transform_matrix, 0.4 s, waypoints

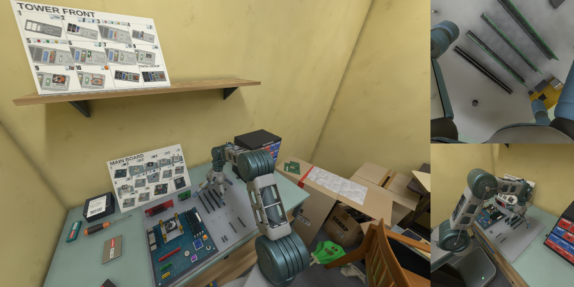R 552 -179 80, -1 14 -99, 100 1 -1, 143, tips 0 -81 158, 126 0 136, 0 81 157, -126 0 136. Base. Camera 19 118 740, 76 -44 -48, -50 -87 0
matrix: -0.004 1.000 -0.006 0.552 0.989 0.005 0.145 -0.179 0.145 -0.005 -0.989 0.080; gripper: 0.143; thumb: 0.000 -0.081 0.158; index: 0.126 0.000 0.136; middle: 0.000 0.081 0.157; ring: -0.126 0.000 0.136
base: 0.000 0.000 0.000

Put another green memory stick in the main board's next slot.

matrix: -0.012 1.000 -0.002 0.551 0.999 0.012 0.040 -0.175 0.040 -0.002 -0.999 0.044; middle: 0.000 0.082 0.157; ring: -0.125 0.000 0.136
